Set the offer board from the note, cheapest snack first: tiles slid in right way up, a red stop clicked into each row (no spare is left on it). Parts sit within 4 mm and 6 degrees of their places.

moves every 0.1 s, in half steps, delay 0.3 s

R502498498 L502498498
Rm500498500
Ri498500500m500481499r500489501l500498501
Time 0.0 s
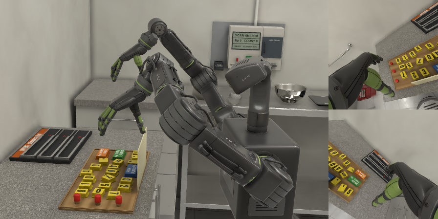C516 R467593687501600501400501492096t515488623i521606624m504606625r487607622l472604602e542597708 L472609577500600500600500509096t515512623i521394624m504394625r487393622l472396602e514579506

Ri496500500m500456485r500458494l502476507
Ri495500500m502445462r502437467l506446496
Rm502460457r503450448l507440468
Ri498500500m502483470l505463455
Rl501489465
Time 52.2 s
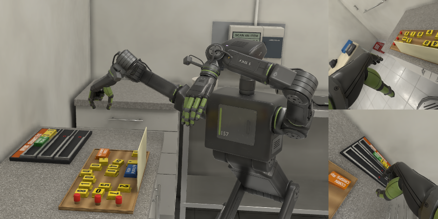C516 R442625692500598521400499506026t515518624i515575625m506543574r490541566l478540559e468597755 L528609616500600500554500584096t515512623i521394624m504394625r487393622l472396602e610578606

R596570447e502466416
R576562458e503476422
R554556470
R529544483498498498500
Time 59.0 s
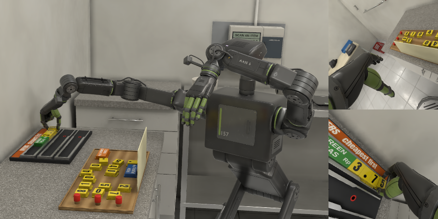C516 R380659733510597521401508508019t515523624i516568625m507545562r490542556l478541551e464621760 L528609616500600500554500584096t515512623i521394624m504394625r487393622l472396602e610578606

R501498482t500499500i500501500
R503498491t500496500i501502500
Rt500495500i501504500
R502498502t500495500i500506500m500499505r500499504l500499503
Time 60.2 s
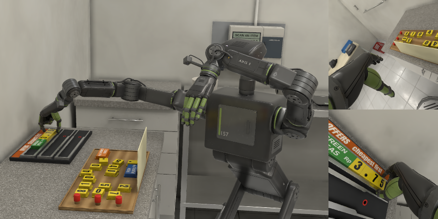C516 R380660725502598520400500508028t515517624i515577625m507544572r490540564l479539556e464621760 L528609616500600500554500584096t515512623i521394624m504394625r487393622l472396602e610578606

R533480444498500500500
R545486419496500501500e497480484
R554492401494500501500
R558494392494500501500
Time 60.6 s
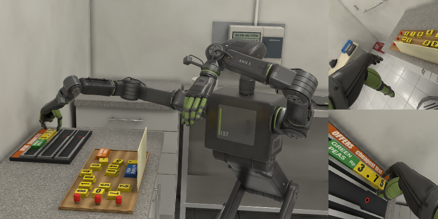C516 R382656722501598520400500508027t515518624i515576625m507543574r490540566l478539558e464620759 L528609616500600500554500584096t515512623i521394624m504394625r487393622l472396602e610578606

R562498388494500499500
R562498388494498499500
R560498388494498499500e489468439
R562496388494500499500e492466432
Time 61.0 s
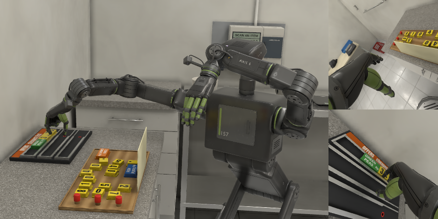C516 R395655698500599516400499508027t515518624i515576625m507543574r490540566l478539560e462616753 L528609616500600500554500584096t515512623i521394624m504394625r487393622l472396602e610578606

R562496388494500501500e495468426
R562498388494500501500
R560496388492500499500
R560496390492500499500
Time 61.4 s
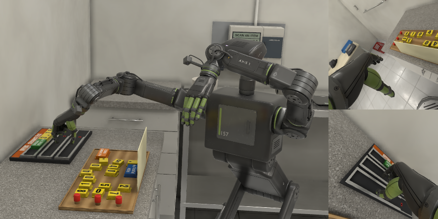C516 R406655676501599512400500508027t515518624i515576625m507543574r490540566l478539560e460609740 L528609616500600500554500584096t515512623i521394624m504394625r487393622l472396602e610578606

R562496390494498501500
R562496390494498501500e518486406
R560496390494500499500e526488402
R558498390494500501500e532496403
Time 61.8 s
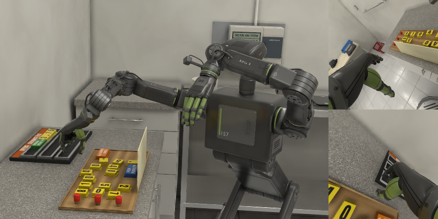C516 R421655647500600507400500508027t515518624i515576625m507543574r490540566l478539560e460604721 L528609616500600500554500584096t515512623i521394624m504394625r487393622l472396602e610578606

R557502395494498501500e537502406
R550502412494498501500e535506421
R538504437494500501500e528508440
R524506461
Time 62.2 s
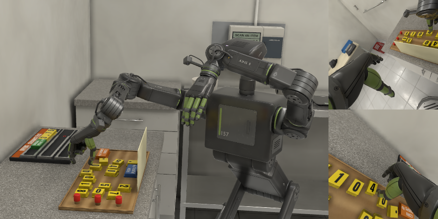C516 R434656623500600503400500507027t515518624i515576625m507543574r490540566l478539560e466602699 L528609616500600500554500584096t515512623i521394624m504394625r487393622l472396602e609578606

R511504482
R505504495
R502502500
R502500502
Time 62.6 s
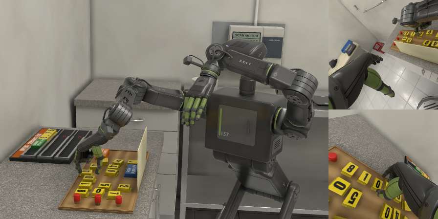C516 R441657610500600500400500507027t515518624i515576625m507543574r490540566l478539560e472603686 L528609616500600500554500584096t515512623i521394624m504394625r487393622l472396602e609578607

hold
R502498502
hold
hold
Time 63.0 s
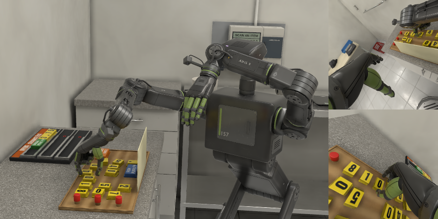C516 R441658609500600500400500507027t515518624i515576625m507543574r490540566l478539560e472604685 L528609616500600500554500584096t515512623i521394624m504394625r487393622l472396602e609578607

R500508502
R500518502498500498500
R500518502
R500512502500500500500t500505500i500495500
R502506502
R504502501t500505500i500495500
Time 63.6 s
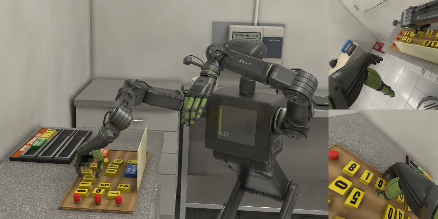C516 R441661609501600499400501507027t515518624i515576625m507543574r490540566l478539560e472605686 L528609616500600500554500584096t515512623i521394624m504394625r487393622l472396602e609578607

Rt500504500i500495500
Rt500500499i500499500
R502492500t500506498i501493498m500500499r500500499l501500499
R502486500t501513497i502487497m500500497r500500497l501500497
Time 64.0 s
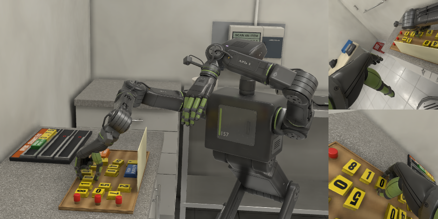C516 R441663610501600499400501507020t515522625i515572626m507543574r490540566l478539560e471606686 L528609616500600500554500584096t515512623i521394624m504394625r487393622l472396602e609578607

R502478502t501518496i502483495
R501474506m500500497r500500497l501500497
R495470517m500500497r500500497l501500498
R487470531i502484496m500500497r500500497l500500498
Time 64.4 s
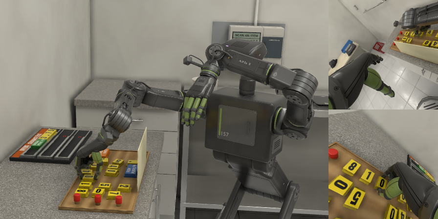C516 R441662610501600499400501507019t515523624i515570625m507544574r490540566l479539559e471606685 L528609616500600500554500584096t515512623i521394624m504394625r487393622l472396602e609578607

R475476557500500498500m500500497r500500497l500500498e477484553
R463484581e467488577
R454490599499500496500m500500497r500501497l500501498e463496594
R452496608e467504601
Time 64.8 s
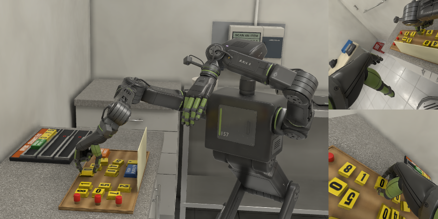C516 R440657612501600499400501507018t515524624i515569625m507544569r490540562l479539555e470604689 L528609616500600500554500584096t515512623i521394624m504394625r487393622l472396602e609578607

R452498610501500496500m500500497l500501498e475510600
R452496608501500496500t502516496m500501498r499501499
R452496608
R452496608500500498500
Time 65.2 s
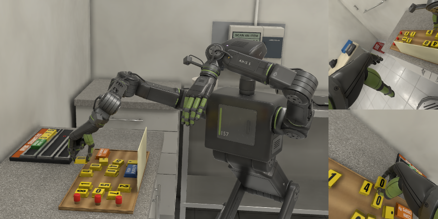C516 R429654634503600499400503507018t515524624i515569625m507544565r491541558l479540553e462602710 L528609616500600500554500584096t515512623i521394624m504394625r487393622l472396602e609578606

R452498608499502496500m500501499r500501499l500501499
R452498608501502496500e506524582
R452498610501500496500e509526578
R452496610e513532575
